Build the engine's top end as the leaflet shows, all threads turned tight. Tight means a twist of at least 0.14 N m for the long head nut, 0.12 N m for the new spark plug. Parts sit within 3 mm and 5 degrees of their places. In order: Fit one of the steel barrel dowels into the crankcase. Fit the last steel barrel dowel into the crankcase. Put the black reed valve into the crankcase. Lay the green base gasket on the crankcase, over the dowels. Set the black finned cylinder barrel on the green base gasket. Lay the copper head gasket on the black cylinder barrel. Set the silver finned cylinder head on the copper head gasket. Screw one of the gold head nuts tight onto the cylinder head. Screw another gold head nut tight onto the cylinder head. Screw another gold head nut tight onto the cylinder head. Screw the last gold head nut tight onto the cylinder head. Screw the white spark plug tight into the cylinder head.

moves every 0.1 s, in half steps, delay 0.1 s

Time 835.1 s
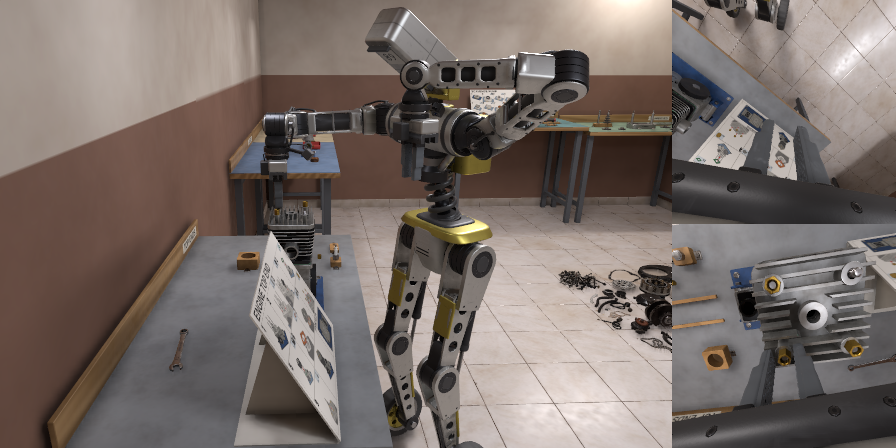C519 R459602585500600500522500402022e466557656 L539569524500600500549500413024e609514507

R500500500501430498500
R500500500500474500478
hold
R500500500500500500500
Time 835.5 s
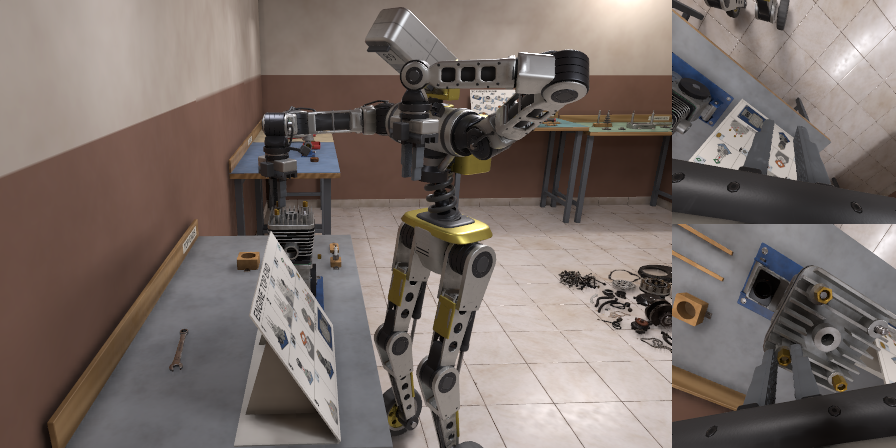C519 R459602585500600500569500428012e466556656 L539569524500600500549500413024e609514507

hold
R500500500500508500500
R500500500500544500500
R500500500500584500500
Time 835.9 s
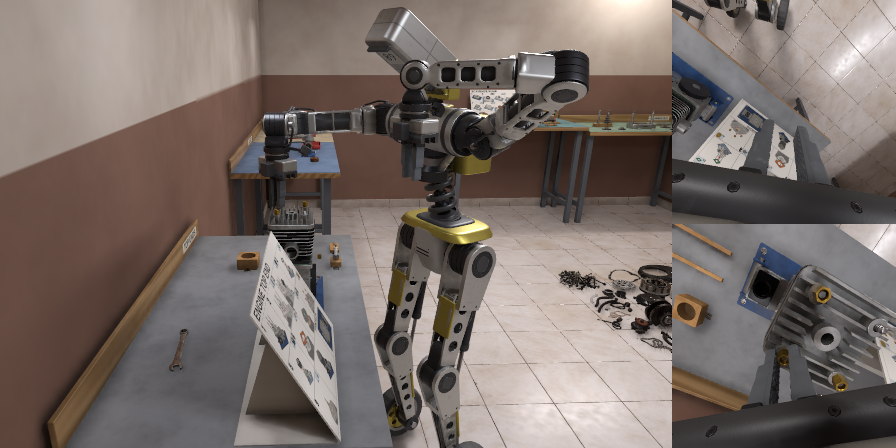C519 R459602585500600500565500424012e466556656 L539569524500600500549500413024e609514507

R500500500500606500500
R500500500500610500500
R500500500500610500500
R500500500502610501500
